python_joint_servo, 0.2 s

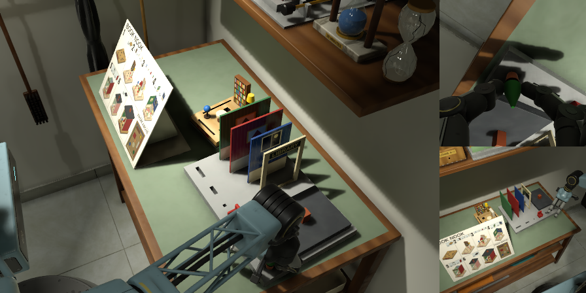R joints 76 73 78 101 -70 64 -107, 694 -282 65, 15 16 -98, -60 80 4, 20, tips 0 -24 175, 30 112 168, 0 20 177, -30 109 170. Torso joints 465. Base. Camera 374 -699 973, 28 64 -71, 92 -40 0
arm.servo_j([1.321, 1.281, 1.365, 1.767, -1.218, 1.120, -1.865])
arm.gripper.move(0.020)
arm.move_thumb(0.000, -0.024, 0.175)
arm.move_index(0.030, 0.112, 0.168)
arm.move_middle(0.000, 0.020, 0.177)
arm.move_ring(-0.030, 0.109, 0.170)
torso.move(0.465)
base.move(0.000, 0.000, 0.000)

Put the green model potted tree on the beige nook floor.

arm.servo_j([1.323, 1.260, 1.381, 1.767, -1.194, 1.133, -1.867])
arm.gripper.move(0.006)
arm.move_thumb(0.000, -0.016, 0.173)
arm.move_index(0.030, 0.108, 0.171)
arm.move_middle(0.000, 0.008, 0.174)
arm.move_ring(-0.030, 0.109, 0.169)
